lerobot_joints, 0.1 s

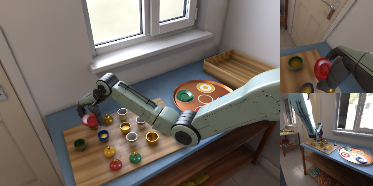R joints -27 34 76 -2 -73 3, 711 339 866, 1 0 -100, 91 42 1, 90, tips 20 3 149, 31 112 150, 8 112 150, -13 50 69. Torso joints 616. Base. Camera -27 502 1543, 69 -41 -60, -54 -84 -4
{"j1.pos": -27.1, "j2.pos": 33.6, "j3.pos": 76.4, "j4.pos": -1.5, "j5.pos": -72.7, "j6.pos": 2.5, "grip.pos": 78, "thumb_x.pos": 19.5, "thumb_y.pos": 3.1, "thumb_z.pos": 148.9, "index_x.pos": 30.6, "index_y.pos": 111.9, "index_z.pos": 150.1, "middle_x.pos": 8.0, "middle_y.pos": 112.0, "middle_z.pos": 149.6, "ring_x.pos": -13.3, "ring_y.pos": 49.6, "ring_z.pos": 69.4, "t1.pos": 616.4, "forward.pos": 0.0, "left.pos": 0.0, "turn_left.pos": 0.0}

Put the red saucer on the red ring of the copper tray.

{"j1.pos": -23.4, "j2.pos": 28.2, "j3.pos": 85.7, "j4.pos": 0.1, "j5.pos": -77.1, "j6.pos": -0.1, "grip.pos": 65, "thumb_x.pos": 19.8, "thumb_y.pos": 10.7, "thumb_z.pos": 148.8, "index_x.pos": 30.1, "index_y.pos": 108.0, "index_z.pos": 150.7, "middle_x.pos": 8.1, "middle_y.pos": 108.4, "middle_z.pos": 149.6, "ring_x.pos": -13.3, "ring_y.pos": 50.3, "ring_z.pos": 67.9, "t1.pos": 616.5, "forward.pos": 0.0, "left.pos": 0.0, "turn_left.pos": 0.0}
